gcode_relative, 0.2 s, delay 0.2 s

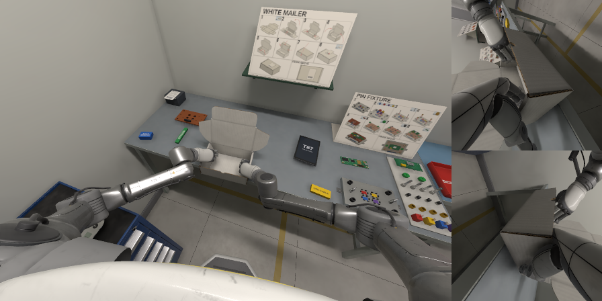R 620 -39 830, 74 -23 -63, 26 97 -4, 5, tips 18 45 134, 24 66 134, 6 68 134, -11 68 131. L 648 207 848, 69 19 -70, -17 98 10, 83, tips 7 21 128, 25 -79 135, 7 -78 136, -11 -78 131. Base. Head 10 50. Camera 129 13 1551, 63 11 -77, 17 -99 0

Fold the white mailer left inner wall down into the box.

T1 G91 G1 X0.0 Y0.0 Z0.0 A0.0 B0.0 C0.0 S0.0
T2 G91 G1 X1.2 Y0.9 Z0.6 A-0.3 B-0.4 C-0.8 S83.2
T2 M100 (middle) -0.5 -1.3 -0.6
